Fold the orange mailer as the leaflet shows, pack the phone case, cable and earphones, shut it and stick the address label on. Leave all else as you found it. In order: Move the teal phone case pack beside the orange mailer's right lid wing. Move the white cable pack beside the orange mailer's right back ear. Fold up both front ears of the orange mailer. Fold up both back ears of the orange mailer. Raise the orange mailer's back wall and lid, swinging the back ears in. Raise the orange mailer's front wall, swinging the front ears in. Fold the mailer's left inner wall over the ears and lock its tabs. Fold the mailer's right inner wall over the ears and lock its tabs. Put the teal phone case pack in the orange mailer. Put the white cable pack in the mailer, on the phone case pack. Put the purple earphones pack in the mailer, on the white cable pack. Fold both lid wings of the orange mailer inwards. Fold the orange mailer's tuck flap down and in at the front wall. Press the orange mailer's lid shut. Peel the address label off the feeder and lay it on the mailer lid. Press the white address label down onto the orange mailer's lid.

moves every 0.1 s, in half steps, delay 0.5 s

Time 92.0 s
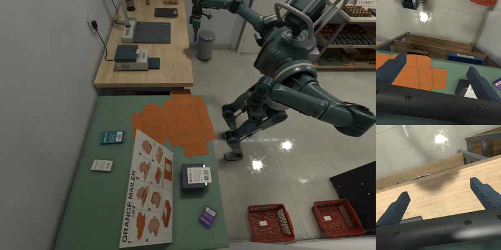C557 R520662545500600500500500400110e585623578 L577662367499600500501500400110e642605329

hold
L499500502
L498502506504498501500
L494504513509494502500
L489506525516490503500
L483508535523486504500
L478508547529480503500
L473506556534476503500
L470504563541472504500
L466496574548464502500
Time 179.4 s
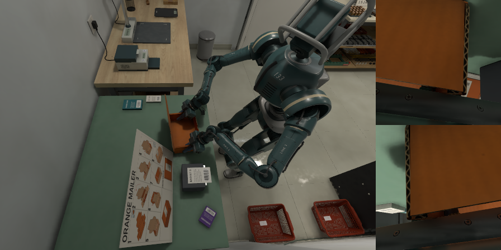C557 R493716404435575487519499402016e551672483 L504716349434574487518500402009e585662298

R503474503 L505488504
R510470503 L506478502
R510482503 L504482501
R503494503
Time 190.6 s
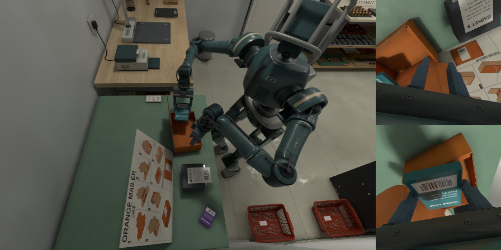C557 R501694397501587451600500501078e519656496 L515675342475597495446482418032e583634294

hold
hold
hold
hold
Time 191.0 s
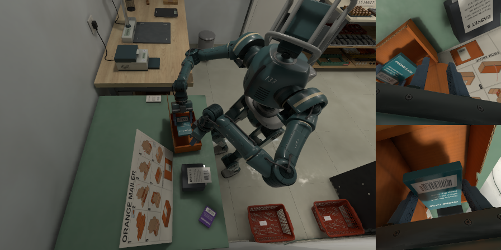C557 R502699382509587451598500519078e515660481 L515675342475597495446482418032e583634294

R500498503
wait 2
R500500500
hold
R500514500
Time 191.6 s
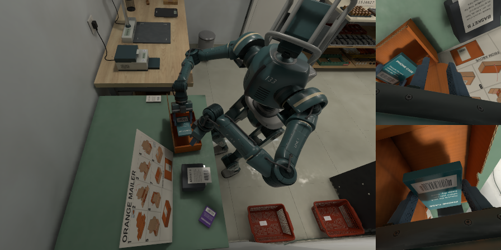C557 R502699382509587451598500518078e515660482 L515675342475597496446482418032e583634294

R503546497
R505574497e511524499
R505578497
R503566497
R501546498
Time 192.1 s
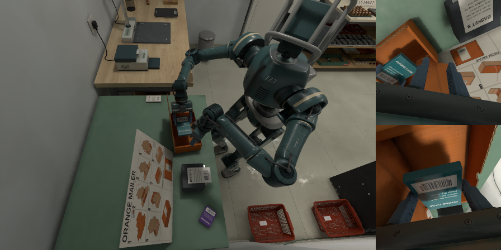C557 R502700382509587451598500518078e516660482 L515675342475597496446482418032e583634294

R500528500500498500516
R502512501
R500504500
R500500500
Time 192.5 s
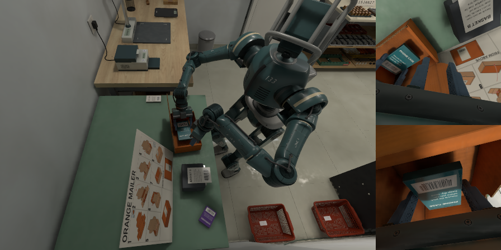C557 R503715382509587451598500518078e518666481 L515675342475597495446482418032e583634294

R500480500
R500430500
R495392509500506500496
R493388533504520498500
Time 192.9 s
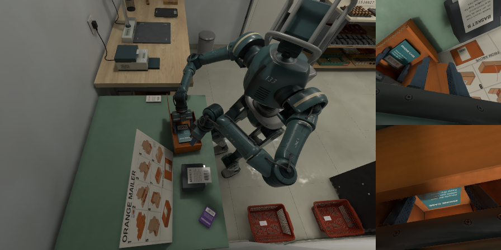C557 R503719382510587451598500519094e519667481 L515675342475597495446482418032e583634294

R487416565508536497500
R482456595510550495496e513462580
R479490614512560495500
R477504622514566496496
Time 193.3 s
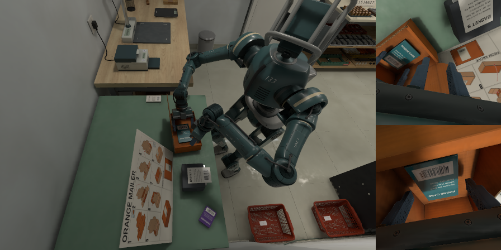C557 R503706382509587451598500518094e517663482 L515675342475597496446482418032e583634294

R471504617514566493500
R460504608514566493496
R441504594515566495500
R417504576515566495500
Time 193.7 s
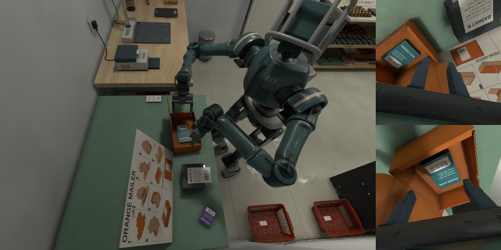C557 R499695400495590456599497484086e519655497 L515675342475597496446482418032e583635294

R400504562514566493500
R392504555514566496500
R390504556514566496500e471494460
R390504556514566496497
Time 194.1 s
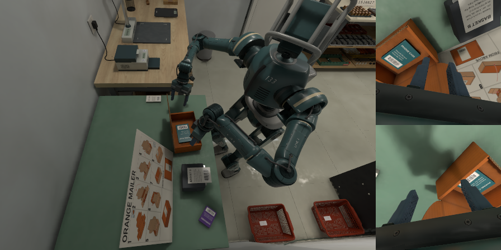C557 R491696423481594471579497439078e526650510 L515675342475597496446482418032e583635294

R399518551514560496500
R424554537511546496500
R451572524507528498500
R478550510503512500500
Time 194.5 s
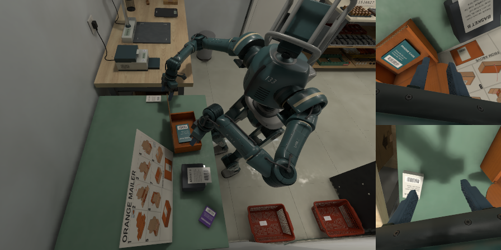C557 R468697436476597491541502409078e522650504 L515675342475597495446482418032e583634294

R493516502
hold
hold
hold
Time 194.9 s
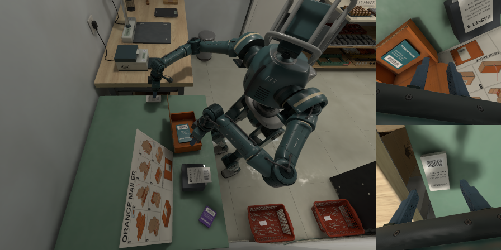C557 R452706445480598506508508401075e517652494 L515675342475597495446482418032e583634294

hold
R501500498
hold
hold
R497532500499502502496
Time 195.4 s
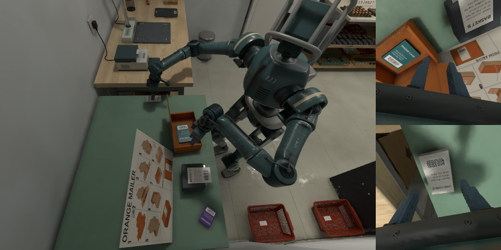C557 R451708445479598507507508401075e517653493 L515675342475597496446482418032e583634294

R497560500497502500500
R499564502498500499496
R500546500
R500524500499500502496
hold
R499500502500500500496
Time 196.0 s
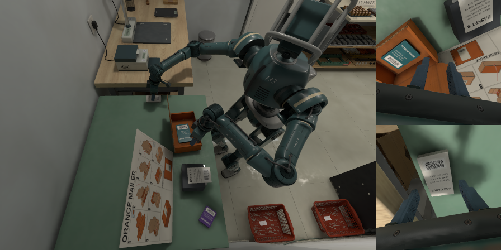C557 R451714445479598506506508400071e517655493 L515675342475597496446482418032e583634294

R500500500
R500500500500500500496
hold
R500500500500500500496
